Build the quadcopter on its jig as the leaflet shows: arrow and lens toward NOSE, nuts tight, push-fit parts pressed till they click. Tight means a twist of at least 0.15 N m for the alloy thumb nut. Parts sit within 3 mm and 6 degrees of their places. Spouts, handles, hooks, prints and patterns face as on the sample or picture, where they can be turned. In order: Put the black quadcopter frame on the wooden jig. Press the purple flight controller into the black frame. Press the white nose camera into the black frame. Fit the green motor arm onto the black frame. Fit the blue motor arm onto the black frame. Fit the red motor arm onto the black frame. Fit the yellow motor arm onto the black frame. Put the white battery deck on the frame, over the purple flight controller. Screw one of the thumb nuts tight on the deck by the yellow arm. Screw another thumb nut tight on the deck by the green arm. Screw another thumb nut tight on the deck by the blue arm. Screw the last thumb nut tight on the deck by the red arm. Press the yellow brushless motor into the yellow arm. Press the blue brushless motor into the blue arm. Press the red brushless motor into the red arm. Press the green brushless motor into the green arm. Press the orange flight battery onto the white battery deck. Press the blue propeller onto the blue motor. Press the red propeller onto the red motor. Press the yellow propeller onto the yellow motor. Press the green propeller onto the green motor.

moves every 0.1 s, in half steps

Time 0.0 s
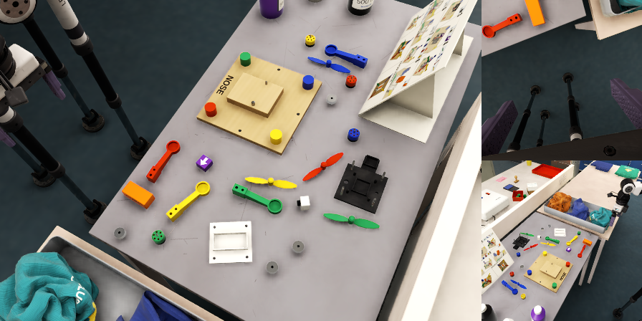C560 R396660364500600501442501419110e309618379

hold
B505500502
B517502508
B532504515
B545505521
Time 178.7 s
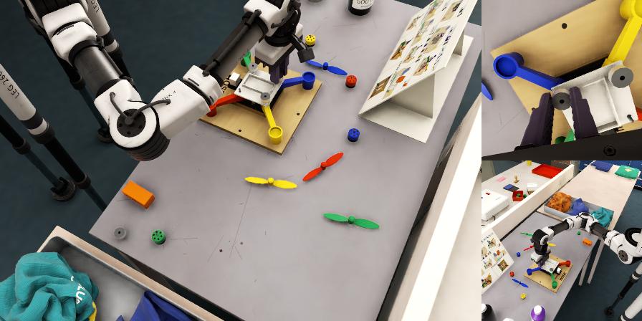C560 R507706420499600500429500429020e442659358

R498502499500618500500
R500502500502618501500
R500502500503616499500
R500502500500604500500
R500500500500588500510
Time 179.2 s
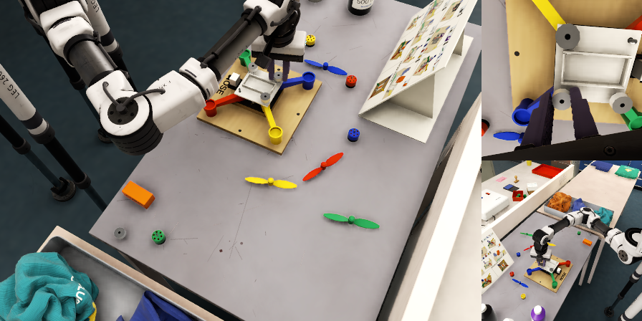C560 R506706420499600500404499527020e442656358

R500500500500552500509
R500500500500518500500
hold
hold
hold
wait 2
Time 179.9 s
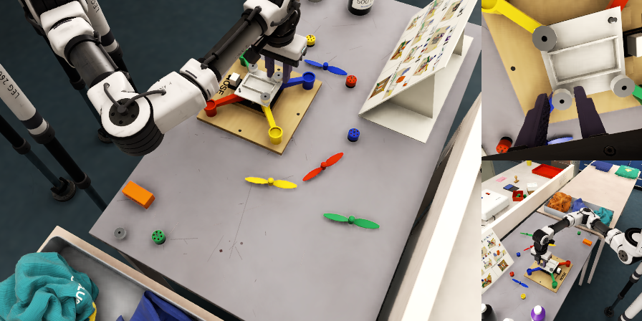C560 R506706420499600500413499549029e442657358

R500500500500464500500
R500500500500426500500
R500500500500402500500e500498500
R500500500500390500500
R500500500500384500500e500496500
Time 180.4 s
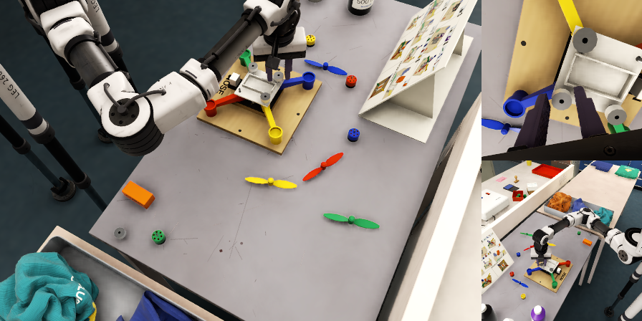C560 R506706420499600500401499483029e442657358

R500502500500384500500
R500500500500384500500e500496500
R500500500500384500500
R500500500500382500500e502490501
R500500500500382500500
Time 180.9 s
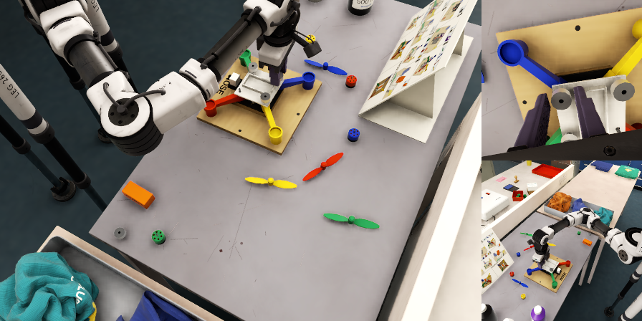C560 R506706420499600501469500405029e442656358

R500500500500384500500
R500500500500384500500e500496500
R500500500498384499500
R500500500498384499500
R500500500500382500500e500498500
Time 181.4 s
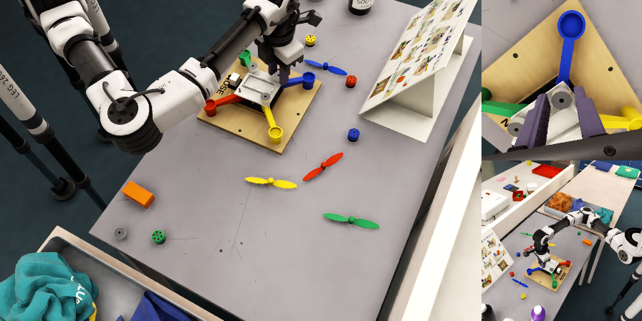C560 R506706420500600500570500428029e442656358

R500500500500382500500
R500500500500384500500e500498500
R500500500500384500500
R500500500500384500500e500496500
R500500500500384500500
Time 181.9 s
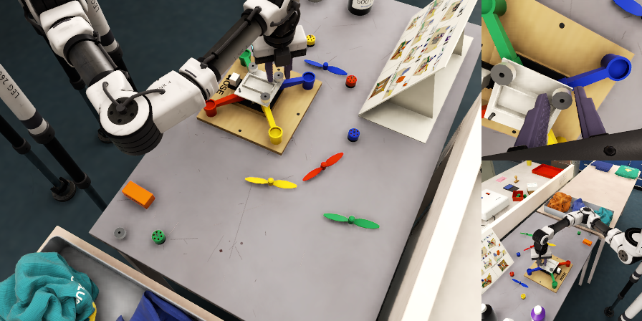C560 R506706420499600501596500529029e442656358

R500500500498382499500e502492501
R500500500498382499500
R500500500500384500500e500496500
R500500500502384501500
R500500500500384500500
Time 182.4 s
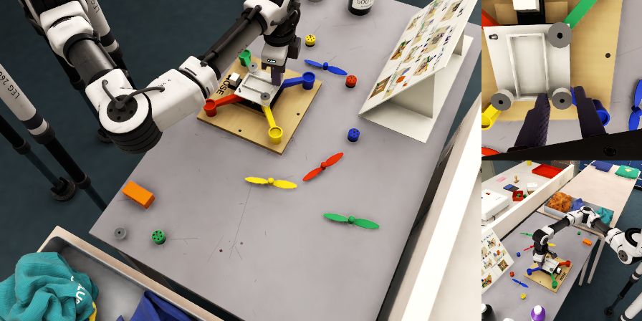C560 R506706420499600501519500598029e442655358

R500500500500386500500e500500500
R500500500500394500500
R500500500500412500470e500498500
R500500500500448500500
hold
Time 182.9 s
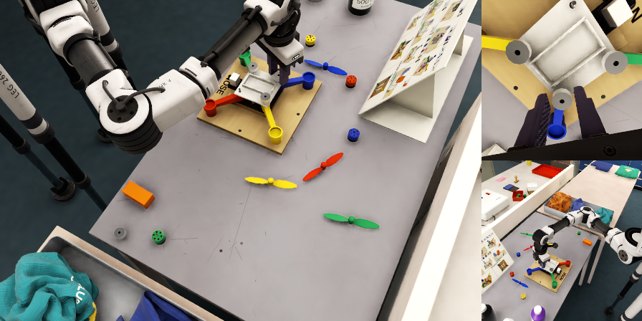C560 R506706420499600500439499580029e442655358

hold
R500500500500500500500
hold
hold
hold
R500500500500536500500
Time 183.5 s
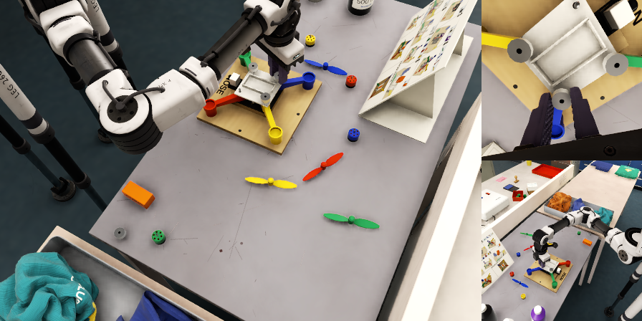C560 R506706420499600500441499581021e442655358

R500500500500574500500e500500500
R500500500500598500500
R500500500500610500500e500496500
R500500500500616500500
R500500500500618500500e500502500
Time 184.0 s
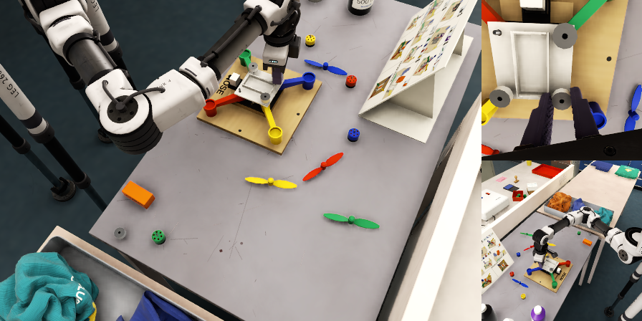C560 R506706420499600500533500594021e442655358

R500500500500616500500e500502500
R500500500500616500500e500500500
R500502500500618500500
R500502500500618500500e502498501
R500502500500616500500
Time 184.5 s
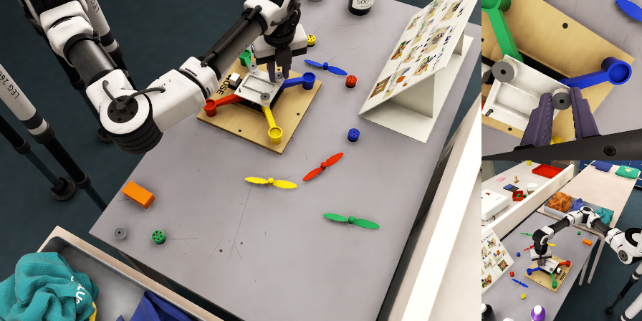C560 R507706420499600500599501514021e442655358

R500502500500616500500
R500502500500616500500e498502499
R500502500500618500500
R500502500500618500500e500496500
R500502500500616500500
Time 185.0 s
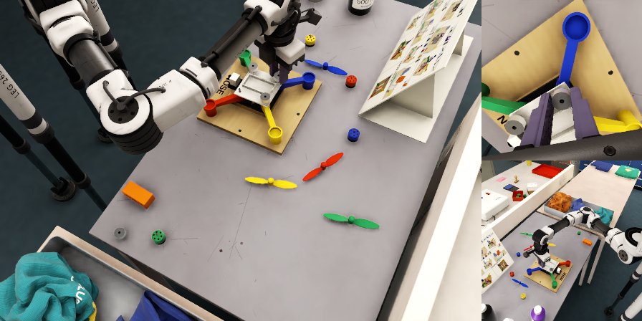C560 R507706420499600500558501419021e442656358

R500502500500616500500
R500502500500616500500e500504500
R500502500500618500500
R500502500500618500500e500498500
R500502500500616500500
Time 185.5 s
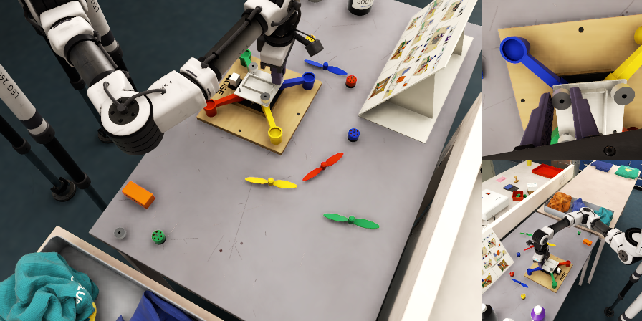C560 R507706420499600500455500411021e442656358

R500502500500616500500
R499502502500616500500e500502500
R499502502500618500500
R500502500500618500500
R500502500500614500500e500504500
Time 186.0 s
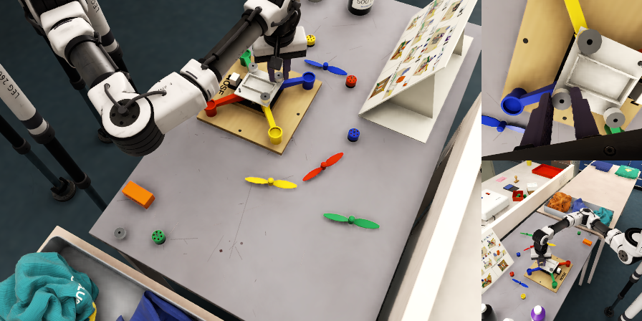C560 R507706420499600500400499499021e442658358

R500502500500604500500
R500502500500588500510
R500502500500554500508e500498500
hold
hold
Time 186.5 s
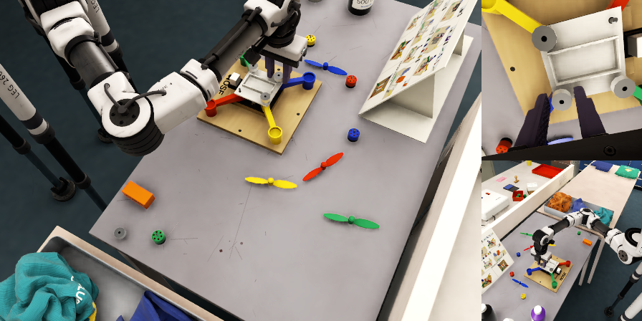C560 R507707420499600500413499549029e442657358

hold
hold
R500500500500464500500
R500500500500426500500
R500500500500402500500e500498500
R500498500500390500500
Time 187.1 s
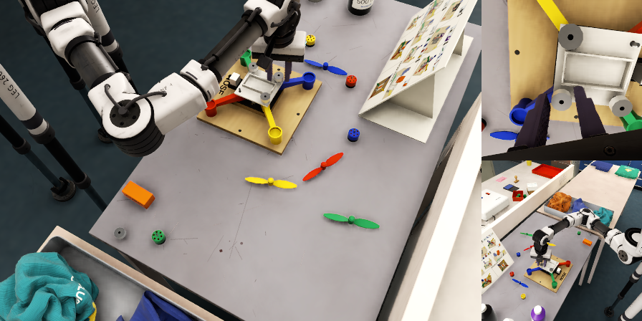C560 R507707420499600500400499505029e442658358

R500498500500384500500e500494500
R500500500500384500500
R500500500500384500500e500496500
R500500500500384500500
R500500500500384500500e502492501
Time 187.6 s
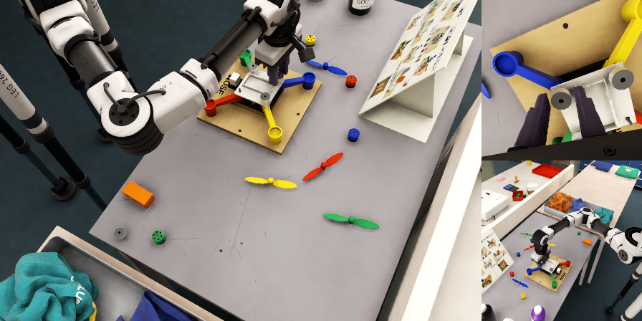C560 R507706420499600500448500414029e442657358

R500500500500384500500
R500500500500384500500e500498500
R500500500500386500500
R500500500500396500500e500498500
R500500500500412500471
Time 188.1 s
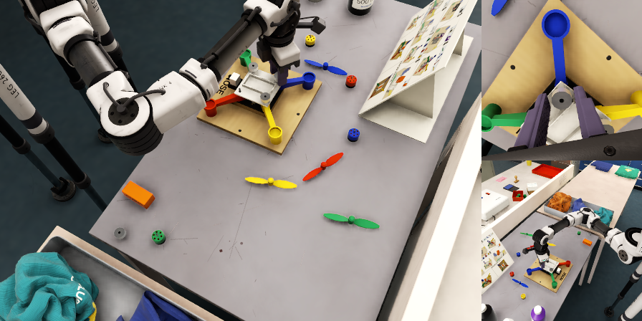C560 R506707420499600501548501413029e442656358

R500500500500448500500
R500500500500482500500
hold
hold
hold
R500500500500536500500e500496500
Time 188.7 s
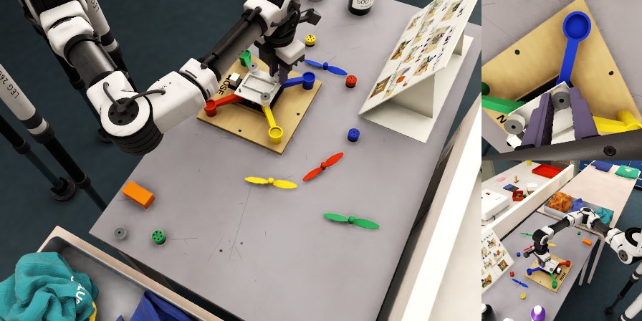C560 R506707420499600501567501426020e442657358

R500500500500574500500
R500500500500598500500e500500500
R500500500500612500500
R500500500500618500500e500500500
R500500500500618500500
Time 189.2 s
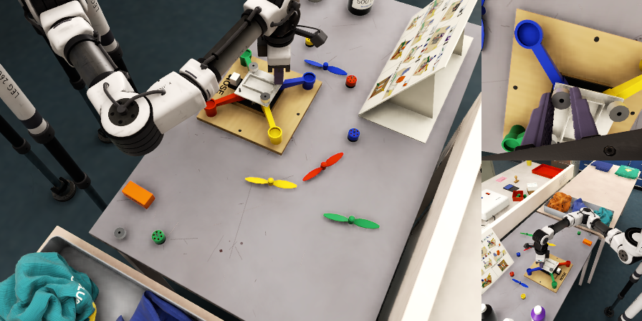C560 R507707420500600501487501401020e442657358

R500500500500620500500e502496501
R500500500500620500500
R500500500500610500500
R500500500500592500500
R500500500500558500500e500496500
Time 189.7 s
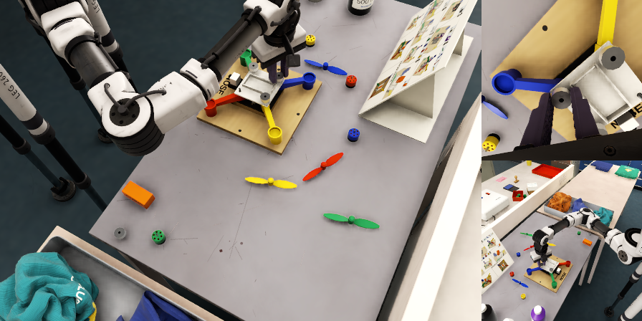C560 R507707420500600500411500454021e442657358

R501500498500526500500
hold
hold
R498500499500504500510
hold
hold
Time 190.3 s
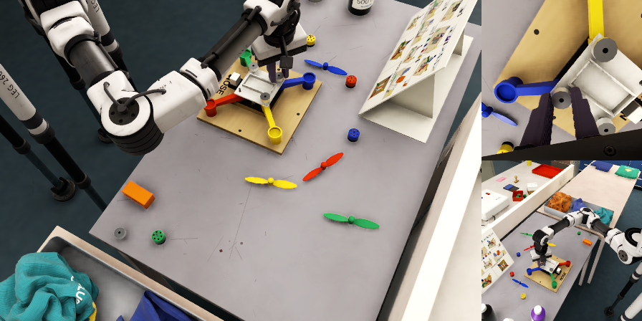C560 R507707420500600500407500464021e442656358

hold
R500500500
hold
R500498500
R500480500500498500500
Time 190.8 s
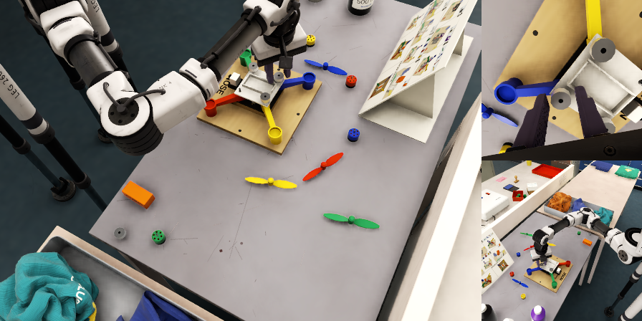C560 R506706420499600500406500465031e442656358

R495462496500494500505
R476460476500482500500
R454468452500466500500
R433478431500448500500
R421486419500432500500
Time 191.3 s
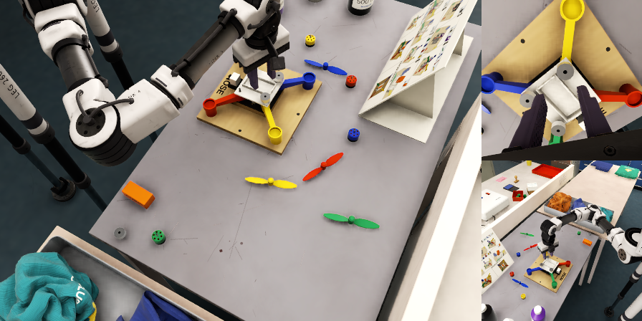C560 R495697409500600501422501438036e431654352

R415494412499420502500
R413502411499412502500
R413508411499406502500
R414512410499402502500
R414514410499398502500e352434491
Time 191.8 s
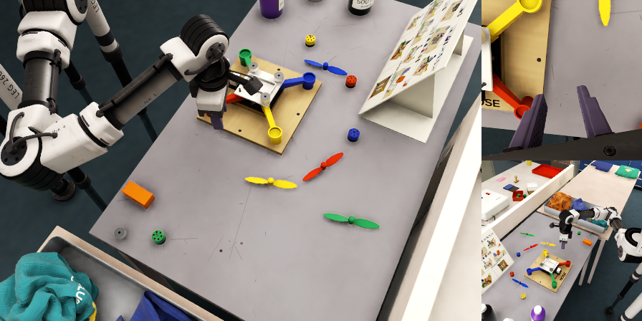C560 R472699385500600501496501400036e398662344

R413516411499396502500e352430502
R412514413499398502500e372488516
R418518416500400500500e389526526
R420518415500402500500e395522531
R417518418499404502500e404520535
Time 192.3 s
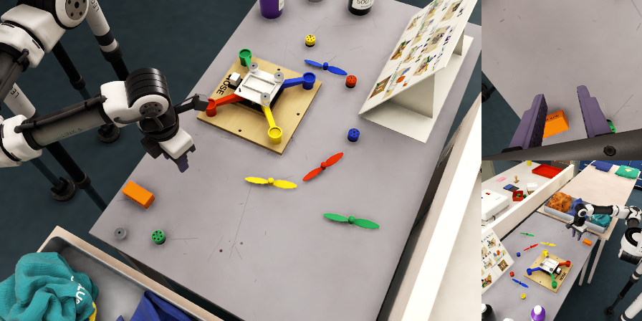C560 R449703362500600501578500437036e363656349

R416520415497406501500e411520540
R417520413498410499500e418514544
R420522417500420500500e425510543
R425524424499430502500
R435524435499444502500
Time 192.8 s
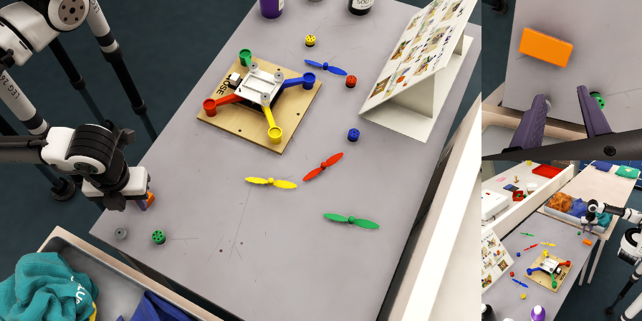C560 R428709340500600501600500506036e342661360

R447524447500456500500
R462524463498470499500
R477524474498482499500
R488516488
R495508496
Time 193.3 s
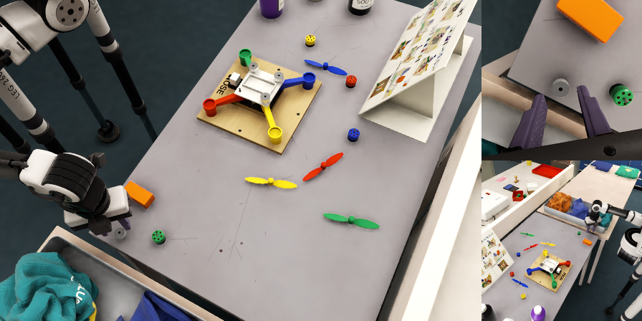C560 R421714333501600501597499526036e336664365

hold
hold
R500510500499498502500
R500522500e500500500
R500526500
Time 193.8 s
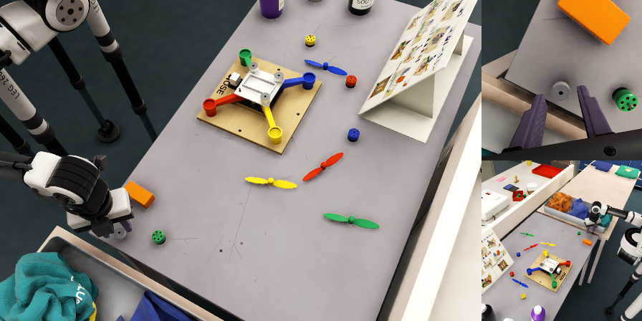C560 R421718333500600501596500527036e336664365

R498524499
R500520500
R500514500
R500508500
hold
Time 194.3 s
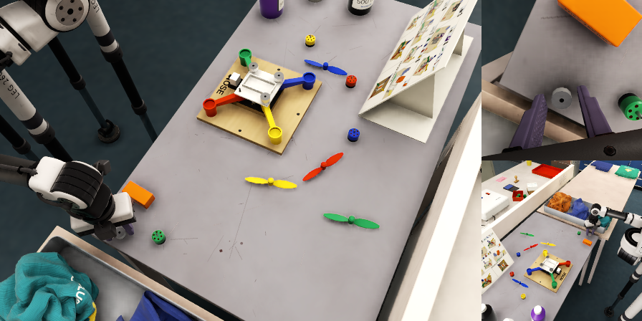C560 R421722333500600501596500526036e336666366

hold
R500500500500500500463
hold
hold
hold
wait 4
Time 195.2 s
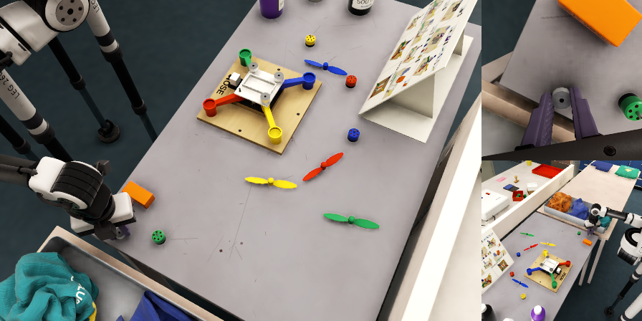C560 R421722333500600501596500526020e336666366

R502482501500498500500
R505464504500496500500
R518454524500488500500
R534454545500480500500
R551456566500468500500
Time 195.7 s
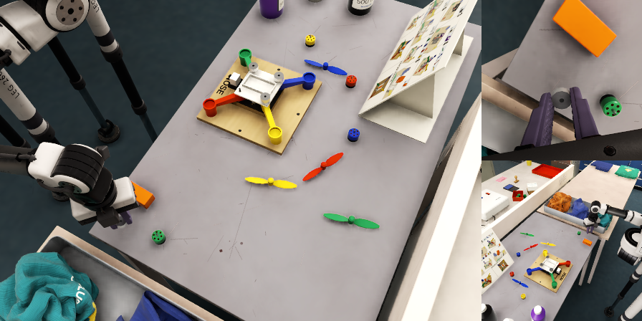C560 R425713338500600500594500535020e338663363

R562460580502458501500e537476468
R569466589502448501500e555476462
R572472593502442501500e568484459
R573478595501436498500e576488460
R575480596501432498500e583488459
